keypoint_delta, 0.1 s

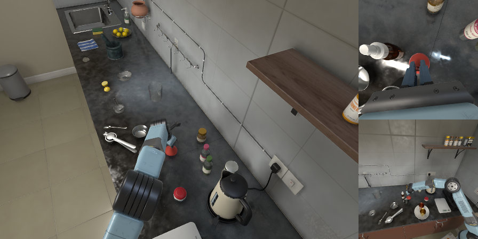R -20 1009 727, 21 94 28, 79 0 -61, 13. Camera 1100, 2 74 67, 100 -3 0

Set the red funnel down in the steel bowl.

R499450500505499498497499503
